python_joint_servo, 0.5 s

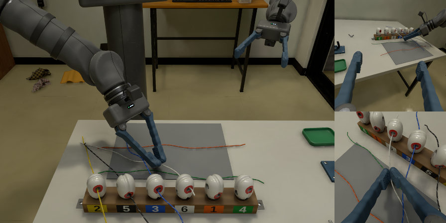R joints 90 24 -128 93 35 -35 -82, 656 -41 40, 61 36 -71, 51 -86 0, 0. L joints 112 101 -146 119 0 24 -132, 444 334 161, 68 -68 -27, -71 -71 0, 124. Camera 1130 -154 520, -79 23 -57, 28 96 0
right.servo_j([1.580, 0.416, -2.226, 1.627, 0.609, -0.615, -1.430])
right.gripper.move(0.000)
left.servo_j([1.962, 1.765, -2.557, 2.082, -0.001, 0.425, -2.303])
left.gripper.move(0.124)

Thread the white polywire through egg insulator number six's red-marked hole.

right.servo_j([1.615, 0.260, -2.191, 1.433, 0.995, -0.731, -1.505])
left.servo_j([1.963, 1.765, -2.558, 2.082, 0.000, 0.425, -2.304])
